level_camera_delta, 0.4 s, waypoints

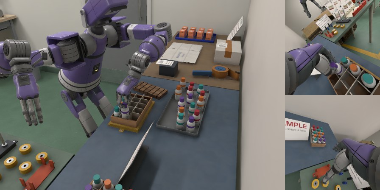R -379 467 647, 0 100 0, 40 0 -92, 96, tips 15 -12 123, 21 106 124, 4 106 125, -13 107 122. L -98 614 902, -1 100 1, 66 0 76, 16, tips 15 -30 124, 24 -60 126, 6 -62 125, -10 -42 56. Base. Camera 741, -1 53 85, 100 2 0

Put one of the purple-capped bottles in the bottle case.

R501500500501499499500 L500534499500500500486t502485496i498508497m500507497r500500500 B500500500
